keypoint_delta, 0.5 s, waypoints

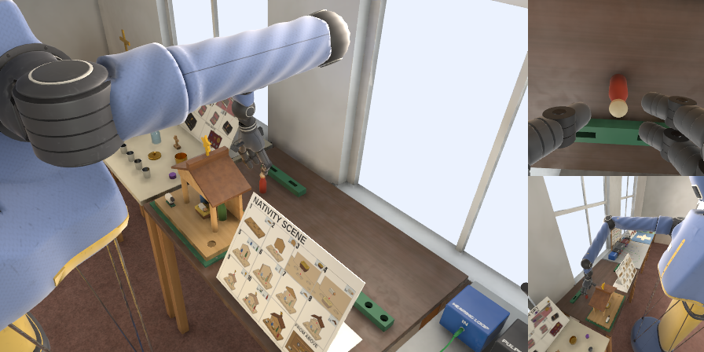R -27 917 1286, 17 98 14, -62 0 79, 46, tips 0 -35 176, 15 33 178, -15 33 178. Base. Camera 1048, 0 60 80, 100 1 0

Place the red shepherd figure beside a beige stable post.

R516583514497500504501500496t500500500i500500500m500500500 B500500500
